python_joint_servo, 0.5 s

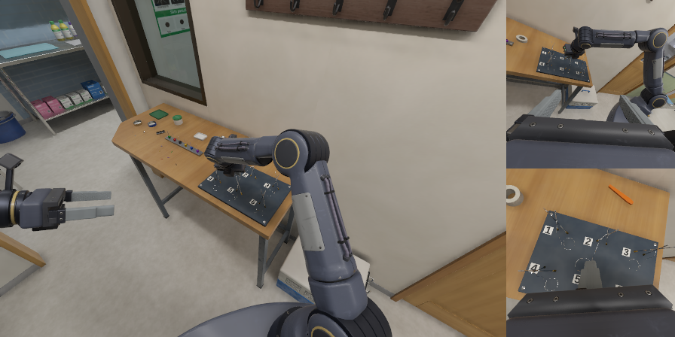R joints -14 57 7 70 -61 61 77, 645 -115 952, 34 -33 -88, -49 -86 13, 0. L joints 26 5 0 100 43 85 96, 404 231 1181, 20 -87 -45, -80 -41 44, 110. Torso joints 541. Camera 52 -20 1558, 69 -19 -70, -26 -97 0
right.servo_j([-0.251, 0.995, 0.130, 1.218, -1.060, 1.064, 1.347])
right.gripper.move(0.000)
left.servo_j([0.449, 0.086, -0.001, 1.748, 0.758, 1.487, 1.675])
left.gripper.move(0.110)
torso.move(0.541)

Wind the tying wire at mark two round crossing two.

right.servo_j([-0.022, 0.746, 0.116, 1.534, -1.056, 0.789, 1.259])
left.servo_j([0.448, 0.088, 0.000, 1.747, 0.758, 1.486, 1.676])
